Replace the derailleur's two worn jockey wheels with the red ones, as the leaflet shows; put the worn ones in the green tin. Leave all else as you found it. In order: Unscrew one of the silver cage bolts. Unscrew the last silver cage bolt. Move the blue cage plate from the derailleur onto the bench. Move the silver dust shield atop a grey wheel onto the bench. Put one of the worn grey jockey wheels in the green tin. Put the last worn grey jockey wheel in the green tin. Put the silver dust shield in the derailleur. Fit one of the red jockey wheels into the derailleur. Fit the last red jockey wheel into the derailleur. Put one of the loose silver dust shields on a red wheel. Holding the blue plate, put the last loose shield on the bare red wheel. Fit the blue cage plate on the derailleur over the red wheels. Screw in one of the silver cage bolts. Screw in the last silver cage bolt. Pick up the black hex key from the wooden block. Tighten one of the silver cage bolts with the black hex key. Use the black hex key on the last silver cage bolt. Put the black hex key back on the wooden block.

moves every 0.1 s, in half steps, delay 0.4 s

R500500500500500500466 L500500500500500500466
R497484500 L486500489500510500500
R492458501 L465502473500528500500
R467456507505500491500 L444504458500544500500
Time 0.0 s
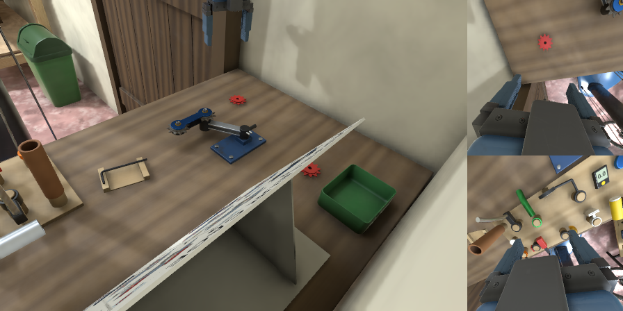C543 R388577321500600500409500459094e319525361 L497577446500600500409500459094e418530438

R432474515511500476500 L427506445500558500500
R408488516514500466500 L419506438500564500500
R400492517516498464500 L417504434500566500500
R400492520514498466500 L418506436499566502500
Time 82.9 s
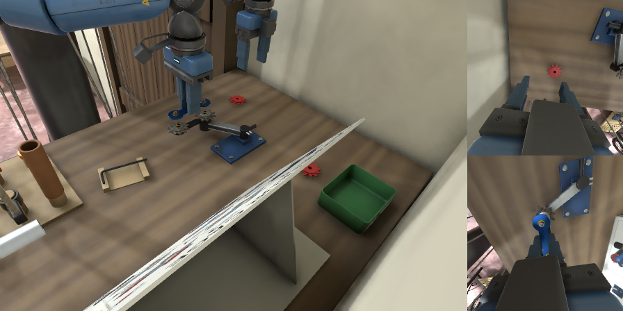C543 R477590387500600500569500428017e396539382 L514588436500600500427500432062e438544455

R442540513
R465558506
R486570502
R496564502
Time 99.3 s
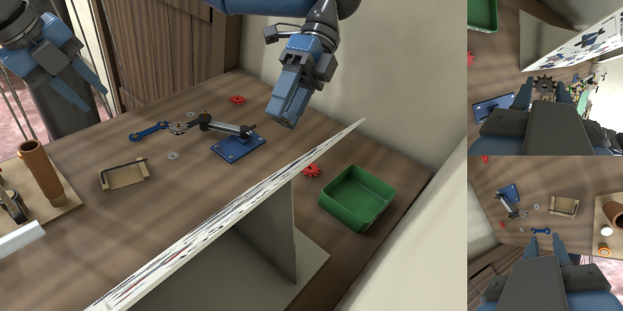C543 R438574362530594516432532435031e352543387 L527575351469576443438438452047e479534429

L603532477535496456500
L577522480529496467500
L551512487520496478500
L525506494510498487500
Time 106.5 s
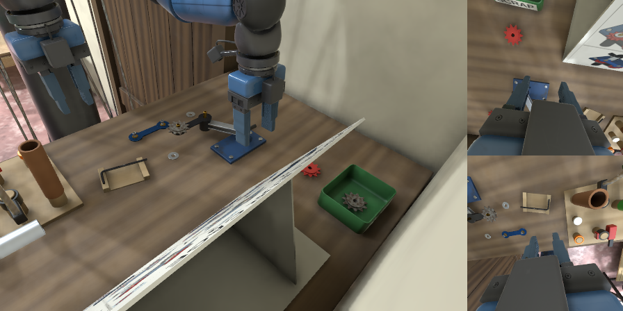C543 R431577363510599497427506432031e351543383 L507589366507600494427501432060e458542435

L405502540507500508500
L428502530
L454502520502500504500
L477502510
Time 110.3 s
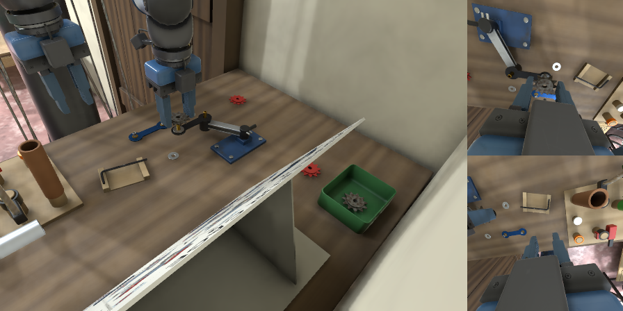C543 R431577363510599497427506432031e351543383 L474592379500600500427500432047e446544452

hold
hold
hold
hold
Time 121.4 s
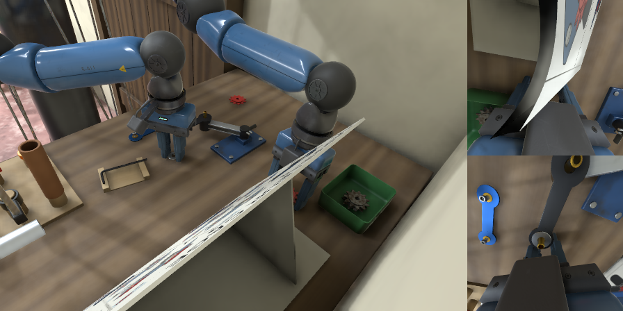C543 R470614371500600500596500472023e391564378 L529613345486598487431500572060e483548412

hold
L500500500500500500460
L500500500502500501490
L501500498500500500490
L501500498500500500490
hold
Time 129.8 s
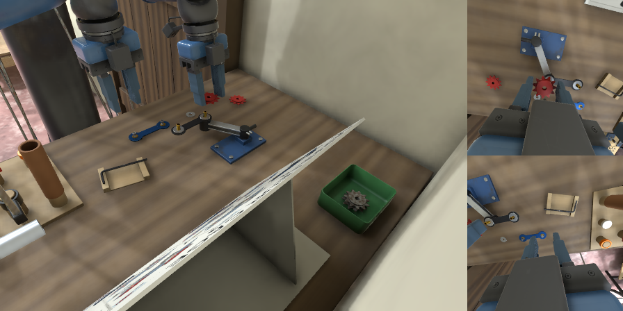C543 R444581370508600499427505432033e361544380 L488591392514598487428500430048e436543467

hold
hold
R500500500
hold
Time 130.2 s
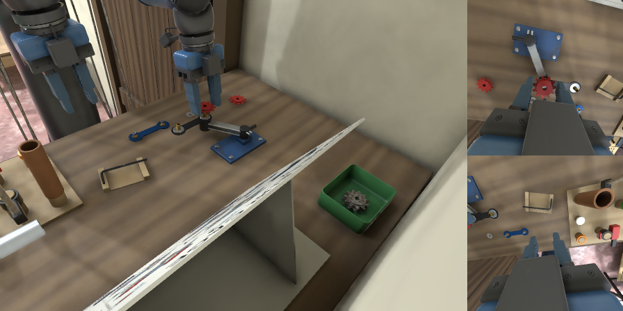C543 R431577363510599498427506432033e352543383 L487595392513598486428500430048e436543467

hold
L500502500
L502506501
L502508501
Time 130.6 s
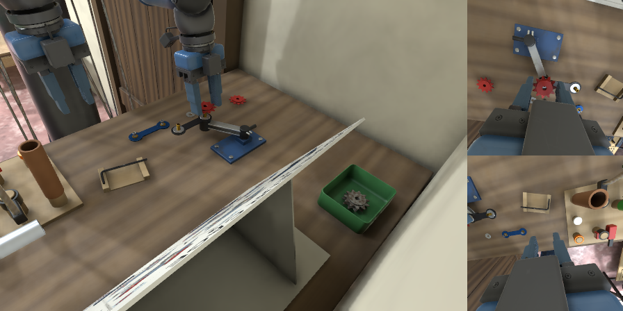C543 R431577363510599498427506432033e352543383 L488595392513598486428500430048e436543467

L500510500
R500500500 L499510502
L499510502
L500512500
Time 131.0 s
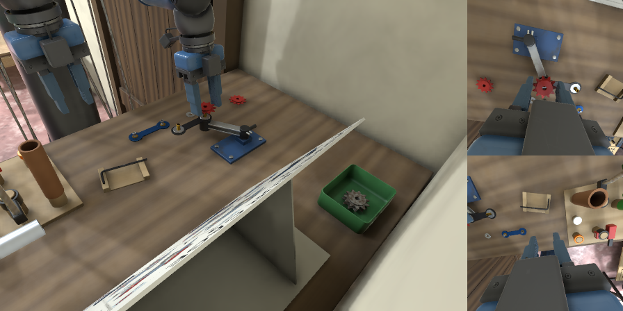C543 R431577363510599498427506432033e352543383 L488595392513598486428500430048e436543467

L500512500
L500510500
L500508500
hold
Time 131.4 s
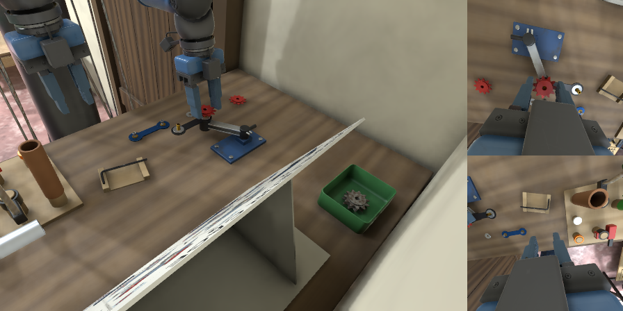C543 R431577363510599498427506432033e352543383 L487598392513598486428500430048e436543467

hold
L500500500500500500513
hold
hold
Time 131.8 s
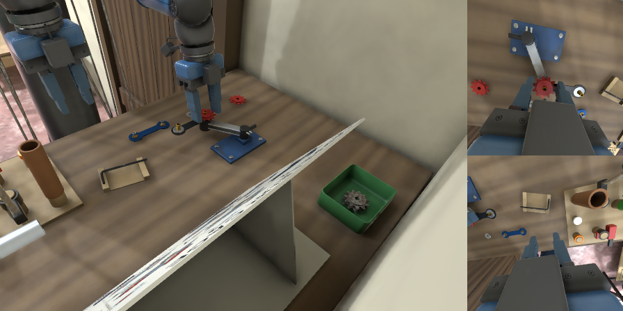C543 R431577363510599498427506432033e352543383 L487600392513598486428500430048e436543467

hold
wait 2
L500492500500500500504
L502468501
L507450513
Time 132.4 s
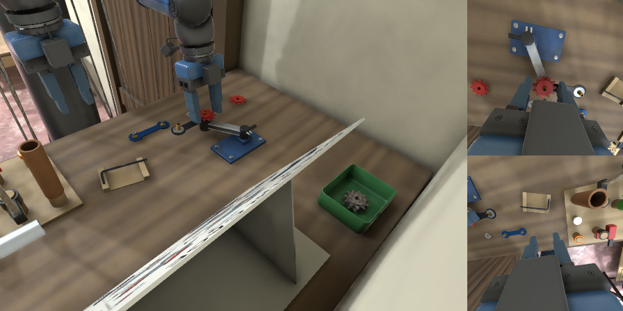C543 R431577363510599498427506432033e352543383 L487600392513598486428500430061e436543467

L526464551503500505500
L543488590510500510500
L553506608513500510500
L554520612513500510500
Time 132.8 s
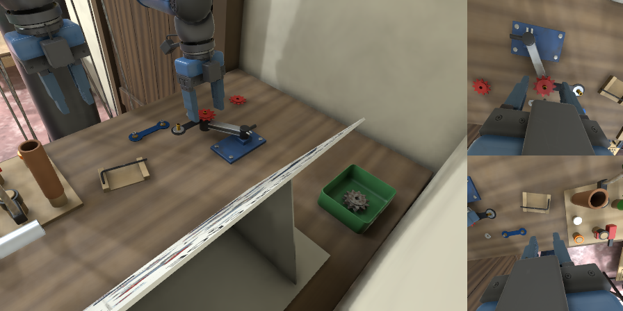C543 R431577363510599498427506432033e352543383 L488595392513598486428500430065e436543467

L553528608513500510500
L548530597511500509500
L536526574508500506500
L523518549508500503500
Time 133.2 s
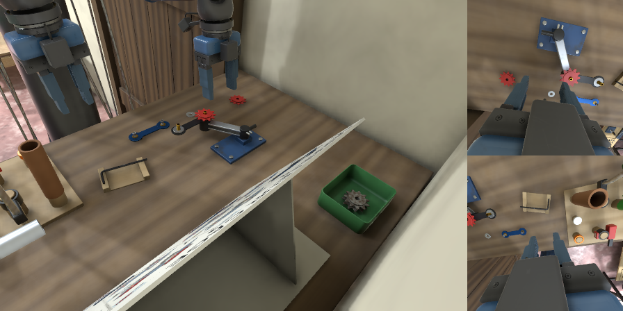C543 R431577363510599498427506432033e352543383 L498593412507599492428499431065e430543463

L511508524
L504502508
hold
hold
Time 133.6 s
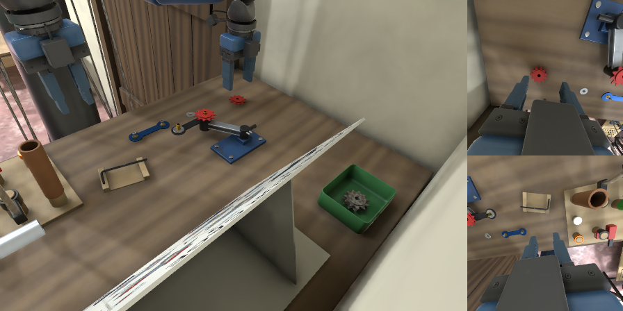C543 R431577363510599498427506432033e352543383 L507599430500600498428499430065e432543457

hold
L500504500500500500496
L498520499
L496540499
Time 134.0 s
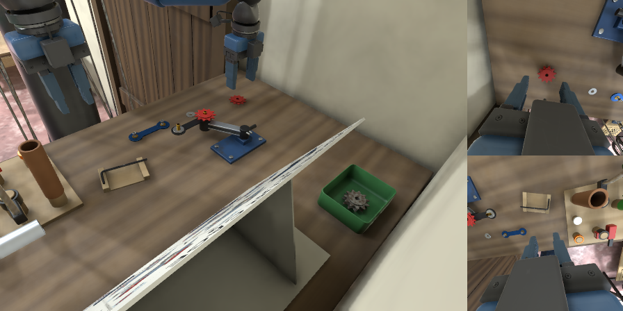C543 R431577363510599498427506432033e352543383 L508600432500600500428500431065e432543457

L494548498
L494546498500500500500
L498536499
L500524500
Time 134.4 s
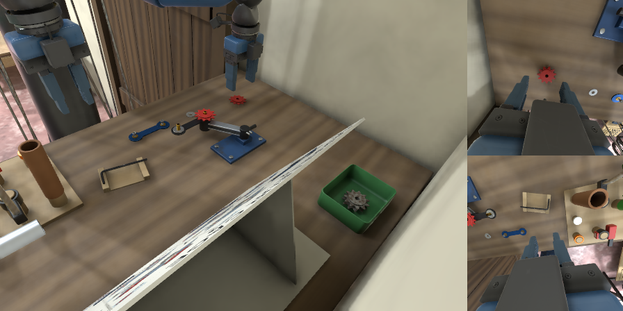C543 R431577363510599498427506432033e352543383 L508603432500600500428500431061e432543457

L500512500
hold
hold
hold
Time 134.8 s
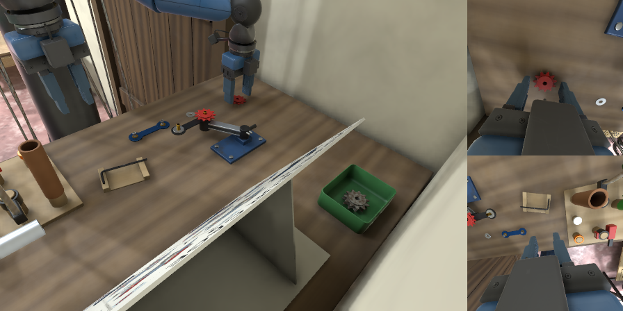C543 R431577363510599498427506432033e352543383 L507612432500600500428500431061e432543457

hold
L500500500500500500460
L500500500500500500460
L500500500500500500460
hold
L500500500500500500460
L500498500500500500460
L500496500500500500490
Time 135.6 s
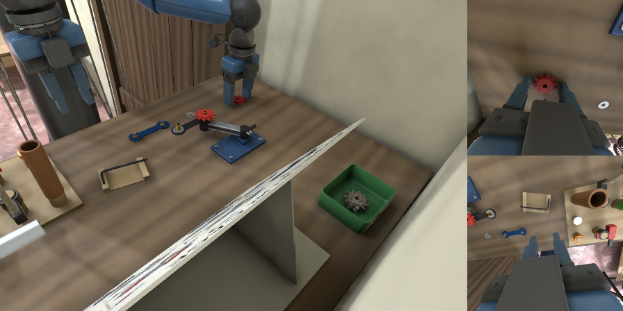C543 R431577363510599498427506432033e352543383 L507613432500600500428500431060e432543457

L498478496500500500490
L491456488500500500490
L477444464
L462440439
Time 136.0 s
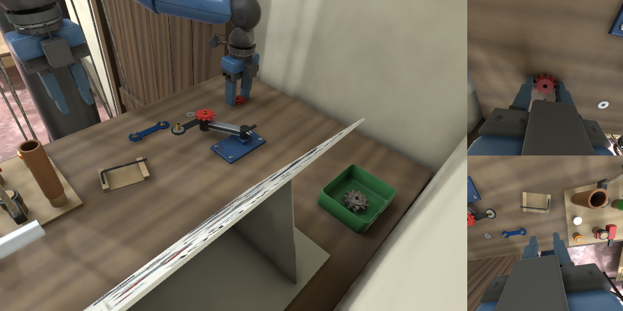C543 R431577363510599498427506432033e352543383 L507613432500600500428500431047e432543457

L451440426
L448444421
L446456417
L444468410
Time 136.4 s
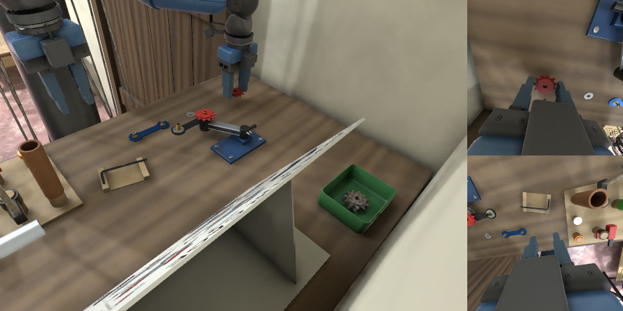C543 R431577363510599498427506432033e352543383 L502602424501600500428501431047e431543461

L442482409
L441490407
L441494407
L446496414
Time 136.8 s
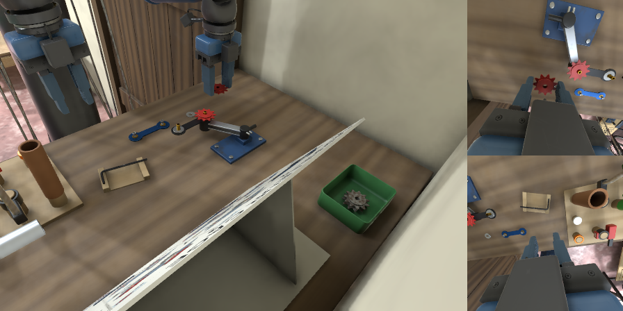C543 R431577363510599498427506432033e352543383 L490592406501600501428501431047e435543463

L456504432
L470512454
L486522476
L495526493
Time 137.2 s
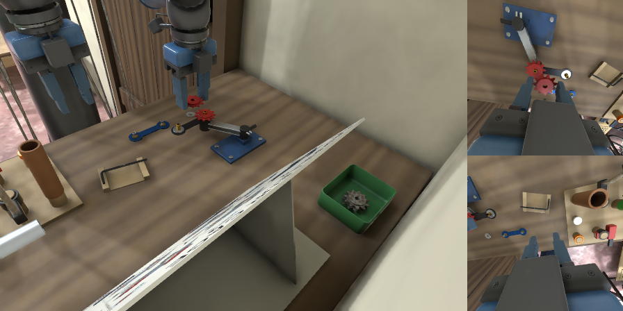C543 R431577363510599498427506432033e352543383 L477590386501600501428501431047e443544457

L500518500
hold
L500500500
hold
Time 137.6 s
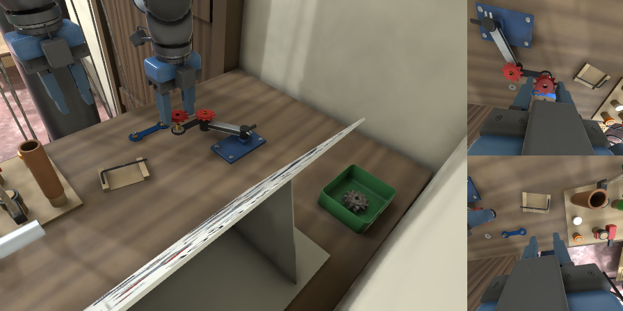C543 R431577363510599498427506432033e352543383 L473594380500600500428500431047e445545454

hold
L500502500
L499504502
L499508502
L499510502
L499510502
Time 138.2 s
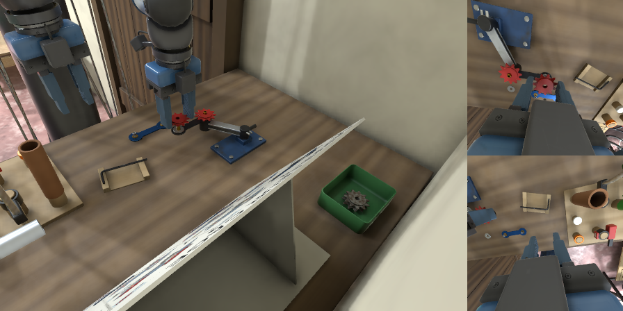C543 R431577363510599498427506432033e352543383 L473595380500600500428500431047e445545454

L500510500
L500510500
L500510500
L499512502
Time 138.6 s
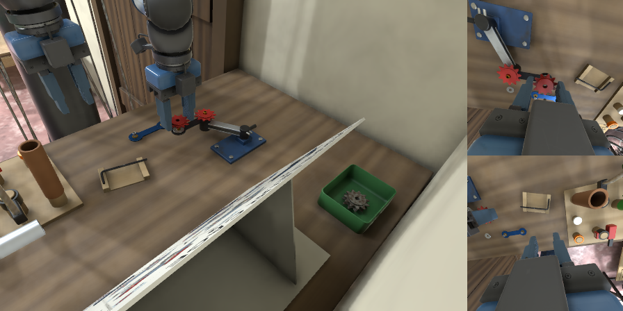C543 R431577363510599498427506432033e352543383 L473597380500600500428500431047e445545455

L500510500
hold
L500500500
hold
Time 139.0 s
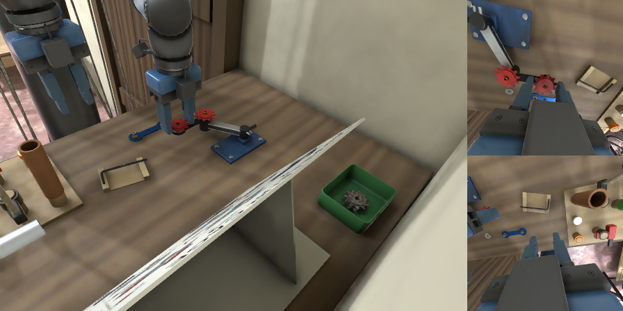C543 R431577363510599498427506432033e352543383 L473599380500600500428500431047e445545455

hold
L500500500500500500513
hold
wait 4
L500492500
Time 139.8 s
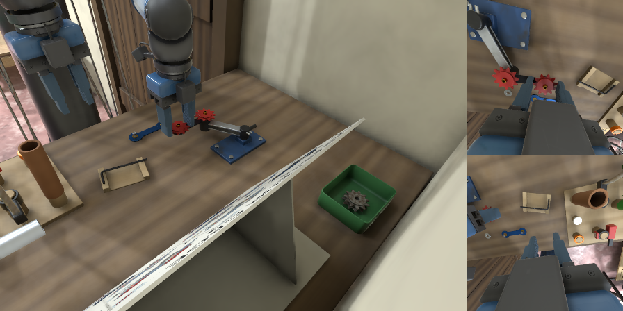C543 R431577363510599498427506432033e352543383 L473600380500600500428500431047e445545455

L499472502
L501458511500500500478
L504464544
L506476573
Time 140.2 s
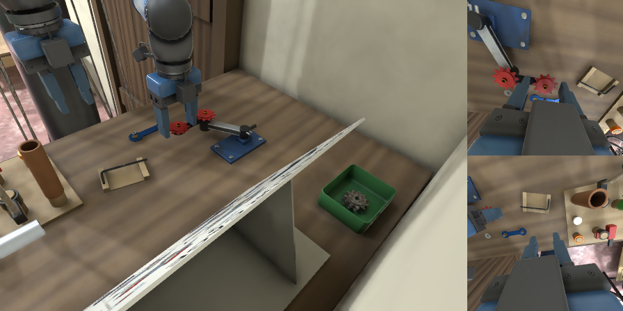C543 R431577363510599498427506432033e352543383 L473600380500600500428500431060e445545455

L507490595
L509502601
L508520593
L506532576
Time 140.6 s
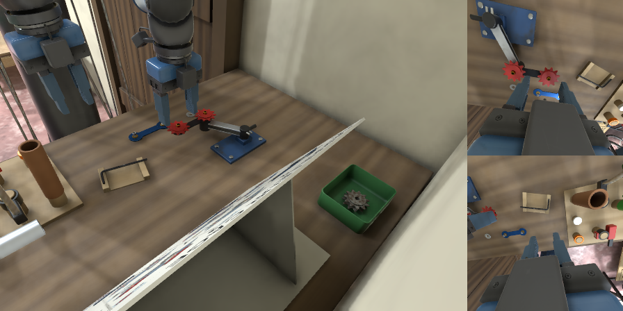C543 R431577363510599498427506432033e352543383 L473593386500600500428500431053e441544461

L503534548
L503530522
L501516508
hold
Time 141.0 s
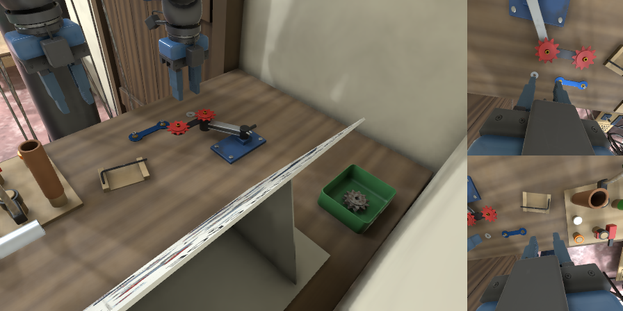C543 R431577363510599498427506432033e352543383 L475595407500600500428499431038e430541475

hold
hold
hold
L500526500500500500496
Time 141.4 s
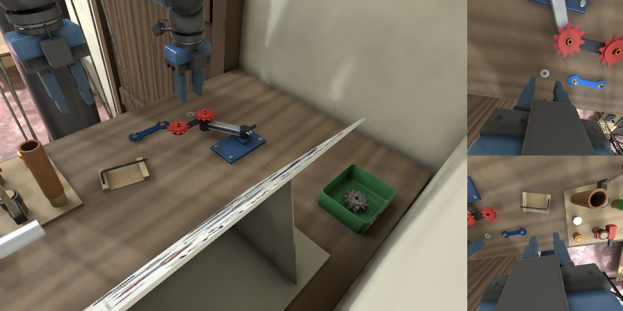C543 R431577363510599498427506432033e352543383 L476600412500600500428500431038e428540476

L500552500
L502554501
L502544501
L500534500
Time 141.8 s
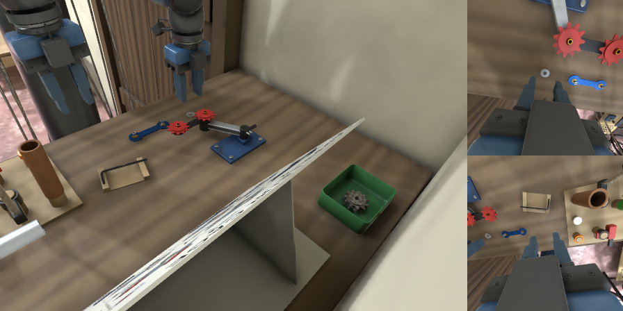C543 R431577363510599498427506432033e352543383 L475602412500600500428500431038e428540476

L498522499
L500510500
L500504500
hold
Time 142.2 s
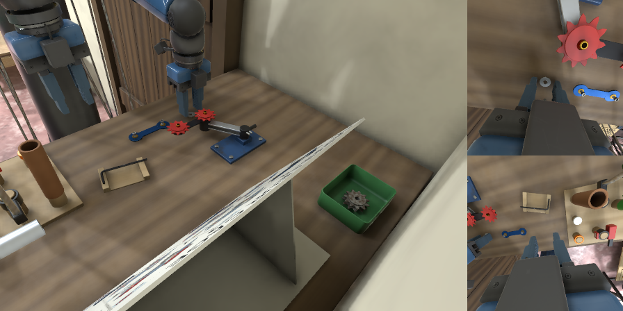C543 R431577363510599498427506432033e352543383 L476613412500600500428500431034e429540475

hold
L500502500500500500466
hold
hold
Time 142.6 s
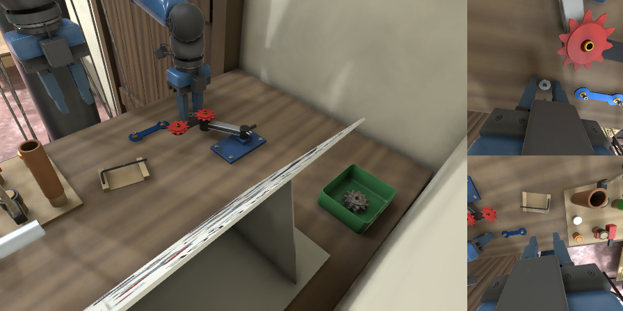C543 R431577363510599498427506432033e352543383 L476614412500600500428500431034e429540475

hold
hold
hold
L500498500
L500476500
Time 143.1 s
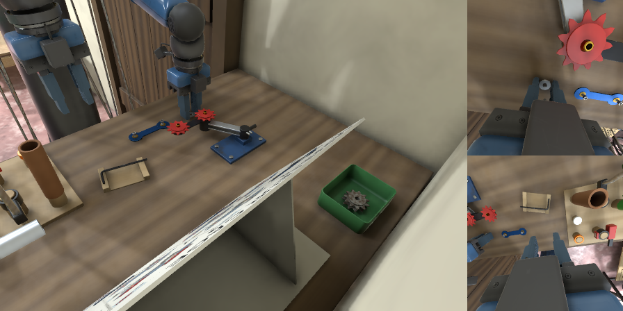C543 R431577363510599498427506432033e352543383 L476614412500600500428500431023e429540475

L502448497
L507418488
L514402476
L531422448
L545452424
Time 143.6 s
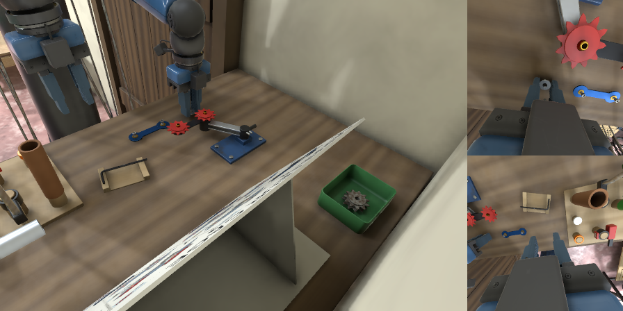C543 R431577363510599498427506432033e352543383 L476608412500600500428500431023e428540476

L544480425
L532502444
L516520470
L505526491
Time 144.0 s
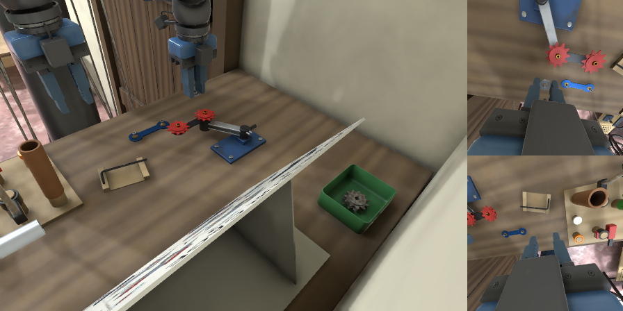C543 R431577363510599498427506432033e352543383 L482591401500600500428500431023e436543465

L499516502
L499504502
hold
hold
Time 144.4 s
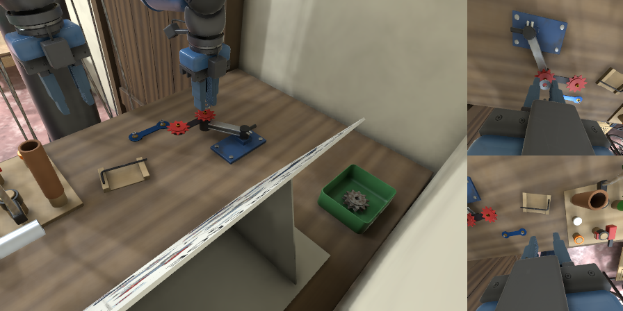C543 R431577363510599498427506432033e352543383 L487595393500600500428500431023e442544458

hold
hold
L499500502
hold
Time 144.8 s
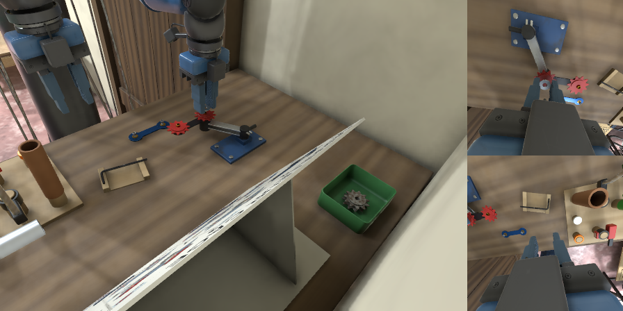C543 R431577363510599498427506432033e352543383 L486595393500600500428500431023e441544459

hold
hold
L500502500
L500506500
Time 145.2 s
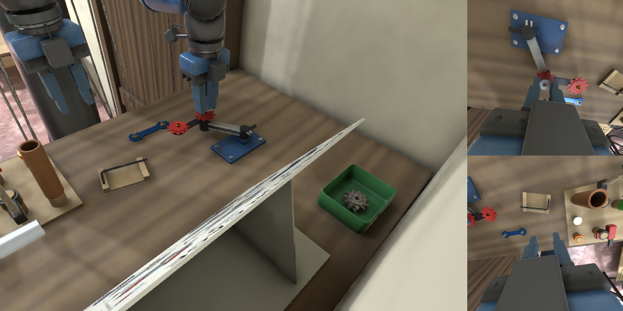C543 R431577363510599498427506432033e352543383 L486595393500600500428500431023e441544459

L499508502
L499510502
L500512500
L500510500
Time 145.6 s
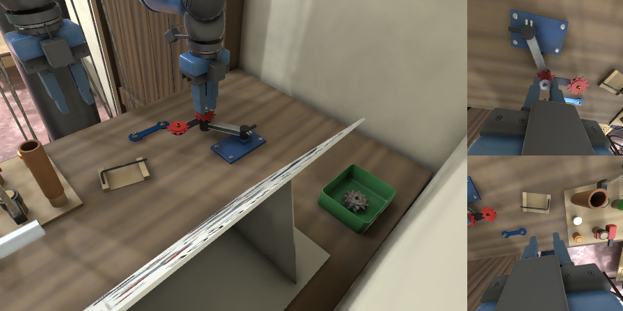C543 R431577363510599498427506432033e352543383 L486596393500600500428500431023e441544459

L500506500
hold
hold
hold
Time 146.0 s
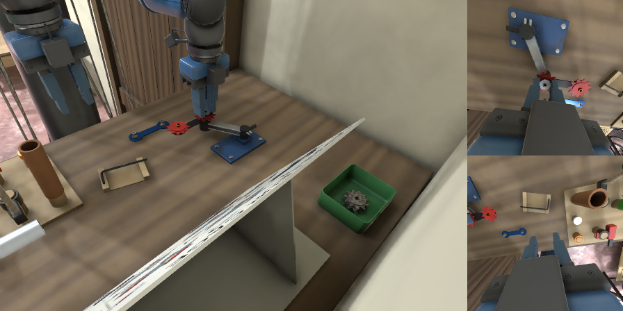C543 R431577363510599498427506432033e352543383 L486598393500600500428500431023e441544459

hold
hold
L500500500500500500510
L500500500500500500509
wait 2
R502502504499494502517 L499494502500500500494
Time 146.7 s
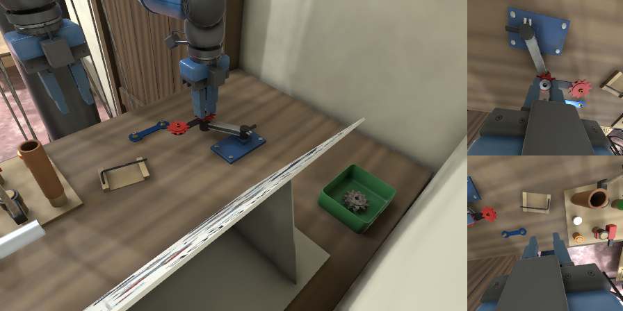C543 R431577363510599498427506432033e352543383 L486599393500600500428500431023e441544459

R512510514499478502500 L500474503
R520522526498458503500 L509458515
R529532541495438506500 L532466546
R536538551495422506500 L552482577
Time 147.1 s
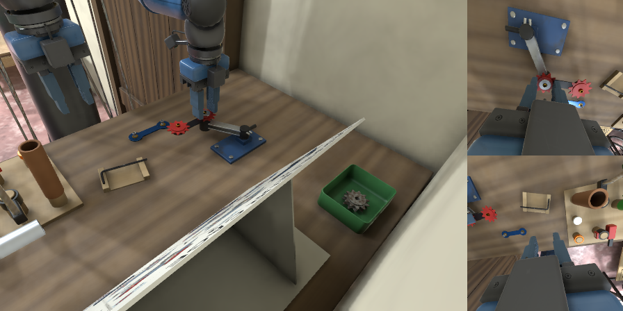C543 R431577363510599498428506431033e352543383 L486599393500600500428500431026e441544459

R542540556496416505500 L557488589
R542542556498414506500 L561490591500502500500
R541542555498412506500 L561492591
R539542554498414506500 L559492590
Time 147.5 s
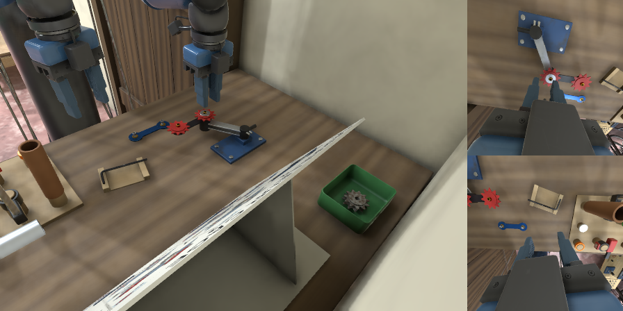C543 R437583370507600498458501409050e357544380 L491592400500600500428500431026e438544460

R537540553499418504500 L557490586
R534534547502428504500 L550492575
R526524535502446504500 L538494555503502500500
R514514521502466501500 L524496534
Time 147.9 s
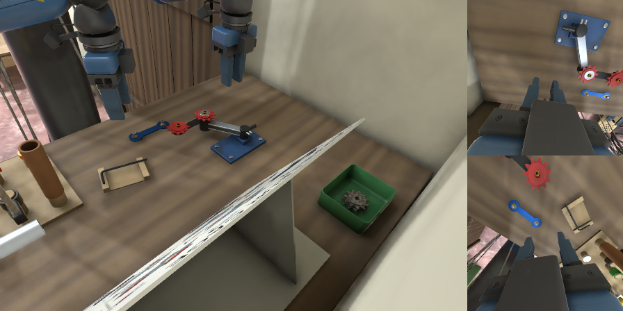C543 R446593383503600499524498403050e366545379 L504590420499600499427499431026e436544458

R507506508500486500500 L510498516
hold
hold
L500500500
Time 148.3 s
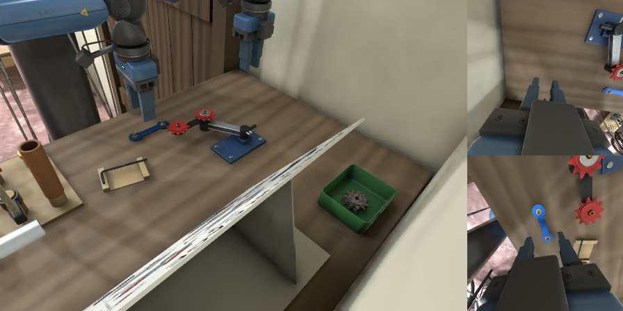C543 R453600392500600500567500425050e374544381 L514588434499600499427499432026e439544454

hold
hold
hold
hold
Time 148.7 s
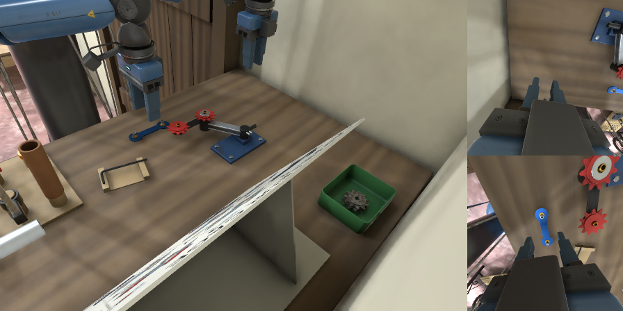C543 R453600392500600500569500428050e374544381 L515588435499600500427500432026e439544454

R499518502500500500482
R499536502
R500540500
R500536500501498498500
